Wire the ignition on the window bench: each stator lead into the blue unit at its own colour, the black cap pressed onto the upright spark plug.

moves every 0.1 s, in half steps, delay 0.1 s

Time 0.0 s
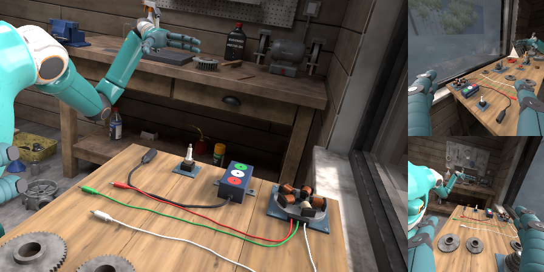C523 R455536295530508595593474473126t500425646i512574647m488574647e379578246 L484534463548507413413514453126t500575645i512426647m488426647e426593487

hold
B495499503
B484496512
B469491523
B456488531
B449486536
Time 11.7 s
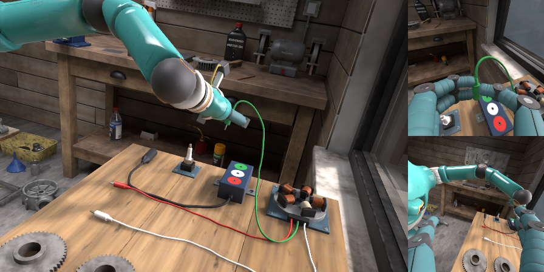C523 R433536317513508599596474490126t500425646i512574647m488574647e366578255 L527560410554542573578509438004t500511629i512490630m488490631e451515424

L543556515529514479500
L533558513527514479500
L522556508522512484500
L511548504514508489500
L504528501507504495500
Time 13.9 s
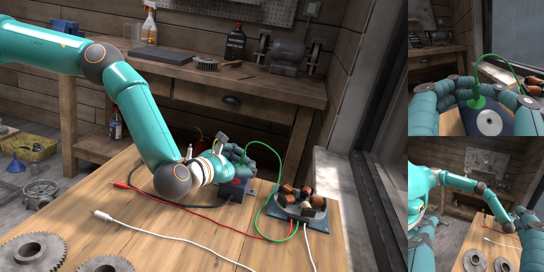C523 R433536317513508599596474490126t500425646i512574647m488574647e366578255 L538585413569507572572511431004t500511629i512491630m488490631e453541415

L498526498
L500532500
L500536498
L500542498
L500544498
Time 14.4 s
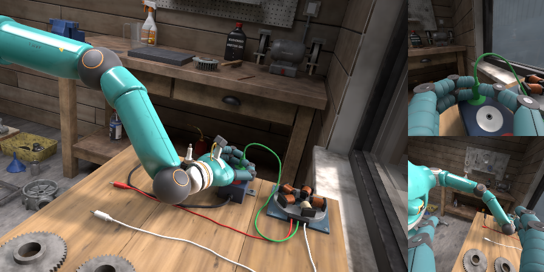C523 R432536317513508599596473490126t500425646i512574647m488574647e366578255 L538587413568506573572510431004t500511629i512490630m488490631e452544414

L504506501500500502500
hold
hold
L504506499
hold
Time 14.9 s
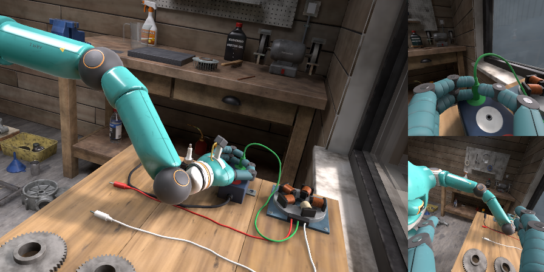C523 R432536317513508599596474490126t500425646i512574647m488574647e366578255 L538587414568506573572510432004t500511629i512490630m488490631e452544414

L502506500
L502504500
L500502500
hold
L498500502
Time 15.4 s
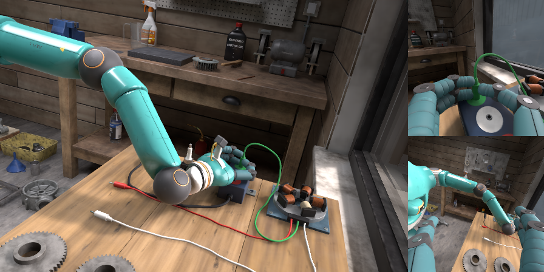C523 R433536317513508599596474490126t500425646i512574647m488574647e366578255 L538587413568506573572510431004t500511629i512490630m488490631e452543414

L498496502
L500494502
L500492500
hold
L500494500500500498500
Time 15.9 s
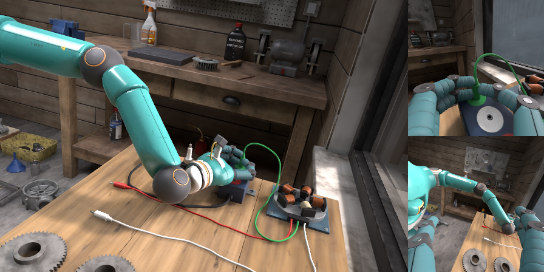C523 R433536317513508599596474490126t500425646i512574647m488574647e366578255 L538587414568506573572511431004t500511629i512490630m488490631e452542414

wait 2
Li500512493m500515491
Lt500490493i500507496m500509494
Lt500501498i500498499m500499498
Lt500507501i500492501m500493500
Lt500508501i500491501m500492500
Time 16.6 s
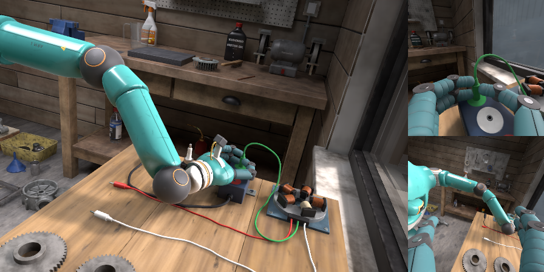C523 R433536317513508599596474490126t500425646i512574647m488574647e366578255 L538586414568505573572510431006t500512628i512489630m488489630e452542414

Lt500508501m500492500
Lt500504500i500497500m500496500
Lt500501500m500499500
Lt500499500
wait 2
L488500490
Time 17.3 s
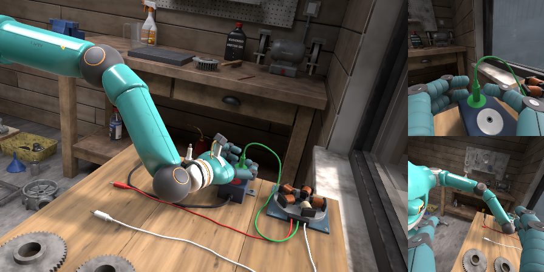C523 R433536317513508599596474490126t500425646i512574647m488574647e366578255 L538586414568505573572510431021t500519629i512482630m488482631e452542414

L478496477500500502500
L473486472502504512500
L471480473504508524500
L468478477503510530500
L466482477499512533500
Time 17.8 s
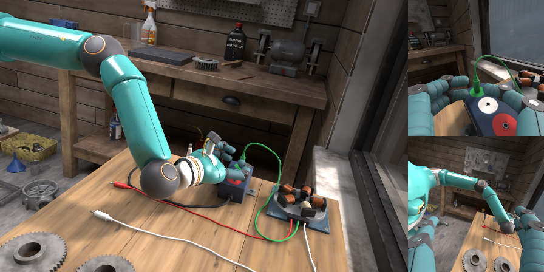C523 R433536317513508599596474490126t500425646i512574647m488574647e366578255 L532583407571513570567520429020t500519629i512482630m488482631e453532417

L463484474495512531500t500498499i500502499m500502499
L456486471493512532500t500501500i500500501m500501500
L450486468491512532500t500497499i500502499m500503499
L445486465489514530500t500494497i500504498m500505498
L443490463487514531500t500492497i500506498m500506498
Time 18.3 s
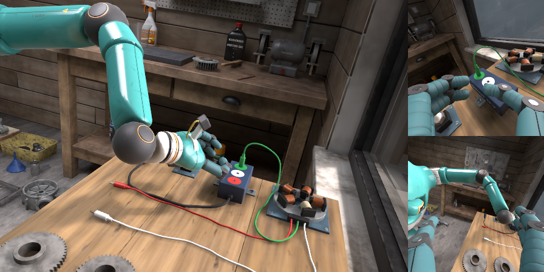C523 R433536317513508599596474490126t500425646i512574647m488574647e366578255 L520579399571538559549533419018t500518629i512483630m488483630e452518424

L441492461487512531500t500502501i500499501m500499501
L436494460485512531500
L436498460485512529500t500505503
L436498460485512529500
L437500462485514529500
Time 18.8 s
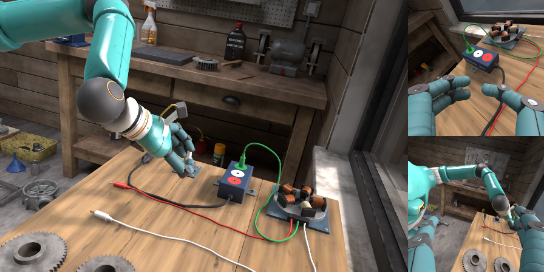C523 R433536317513508599596474490126t500425646i512574647m488574647e366578255 L504578389565562545531532411017t500518629i512483630m488484630e450512429

L439502464485514529500
L441502465487514531500
L445504465487514531500
L448506468487514529500
L453508472487514529500e499498508
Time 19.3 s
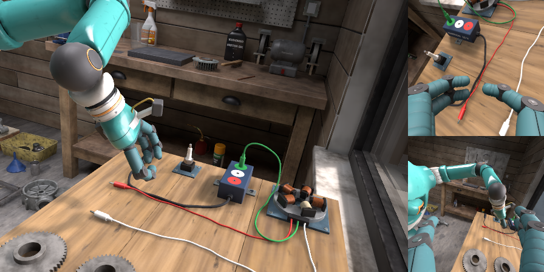C523 R433536317513508599596474490126t500425646i512574647m488574647e366578255 L487579378549583527509525404018t500518630i512483630m488484630e450510434

L455508471489516530500
L459508475489516530500
L462510478489516532500
L468510481491516532500
L472512480493518530500
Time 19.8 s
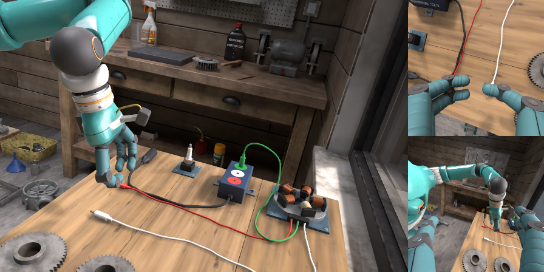C523 R433536317513508599596474490126t500425646i512574647m488574647e366578255 L474581370526596511489514402018t500518630i512483630m488484630e450511437

L477514484495518529500
L482514487495518529500
L486516490495518529500
L489520494496516527500
L495514497499510516500
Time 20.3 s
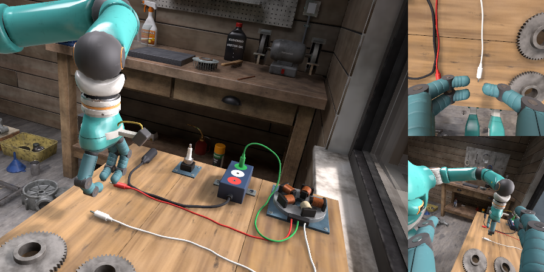C523 R433536317513508599596474490126t500425646i512574647m488574647e366578255 L467585366499600503470503405018t500518630i512483630m488484630e452517436

hold
hold
hold
L504522499
L508542497500502500500
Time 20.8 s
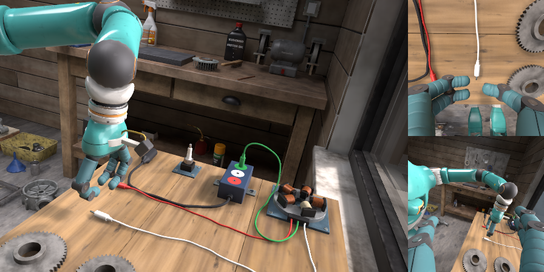C523 R433536317513508599596474490126t500425646i512574647m488574647e366578255 L466587365492600503465500406018t500518630i512483630m488484630e453520435

L510550496
L510546496
L506538497
L502528498
L500522500
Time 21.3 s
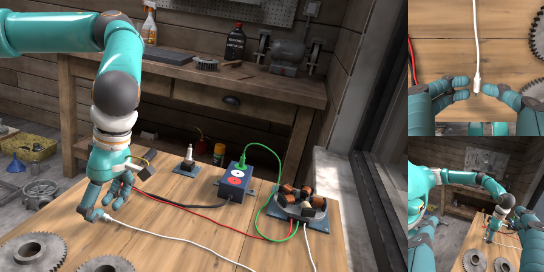C523 R433536317513508599596474490126t500425646i512574647m488574647e366578255 L468598364492600503465500406018t500518630i512483630m488484630e454526433

L500518500
L500512500
hold
Li500500501
hold
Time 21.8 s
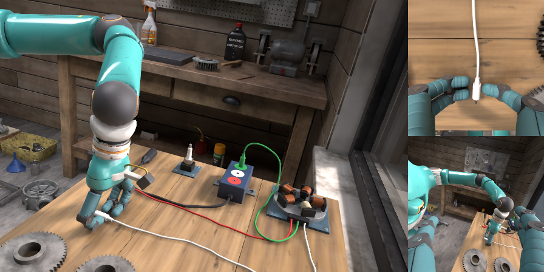C523 R433536317513508599596474490126t500425646i512574647m488574647e366578255 L468602364492600502465500406017t500518629i512483629m488484630e454528433

Lt500496500i500503501m500504500
Lt500495500i500504501m500505500
hold
Lt500497500i500504501m500505500
Lt500502500m500499500
Li500504502m500499500
